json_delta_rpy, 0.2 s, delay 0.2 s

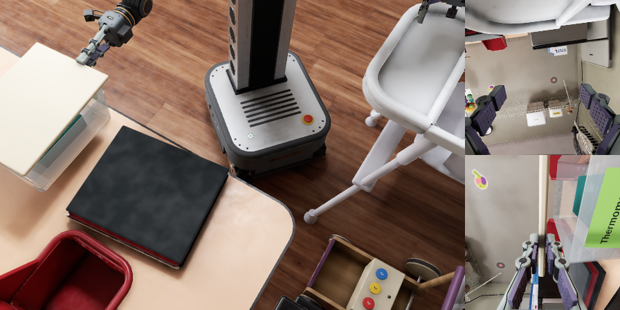R 114 -559 170, 69 -73 -1, -1 0 -100, 11. L 339 292 229, 69 -71 -13, 72 68 12, 106. Camera 902 -433 994, -45 15 -88, 31 95 0

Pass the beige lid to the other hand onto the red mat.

{"right": {"position": {"x": 18.9, "y": 9.2, "z": 14.4}, "rotation": {"roll": -0.1, "pitch": 0.1, "yaw": 7.1}, "grip": 0.00}, "left": {"position": {"x": 15.3, "y": -28.1, "z": 9.9}, "rotation": {"roll": 1.2, "pitch": -6.9, "yaw": -3.8}}}
